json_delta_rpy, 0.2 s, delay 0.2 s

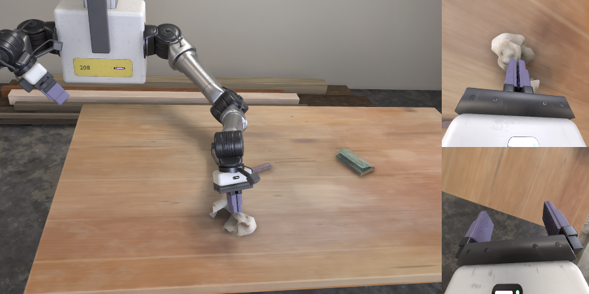R 458 -83 1007, -7 60 -80, 84 47 27, 94. L 725 408 810, 44 11 -89, 24 -97 0, 2. Camera 1562 211 1584, -82 14 -56, 12 99 8

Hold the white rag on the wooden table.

{"left": {"position": {"x": -0.5, "y": 0.3, "z": -1.6}, "grip": 0.00}}
